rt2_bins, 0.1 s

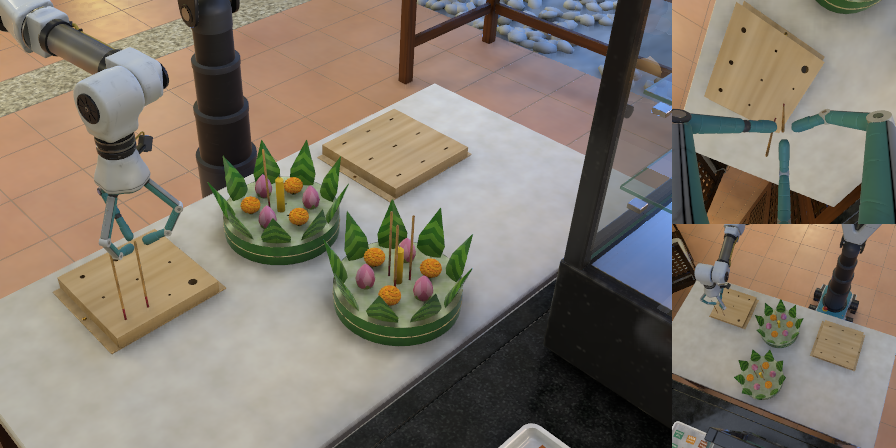R 593 -573 148, 2 -2 -100, 100 2 2, 22, tips 0 -17 168, 15 9 167, -15 9 167. Base. Camera 1621 -1030 1056, -59 52 -62, 66 75 -1

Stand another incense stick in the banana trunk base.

0 128 128 122 128 128 128 223 128 128 128 128 128 128 128 128 128 128 128 128
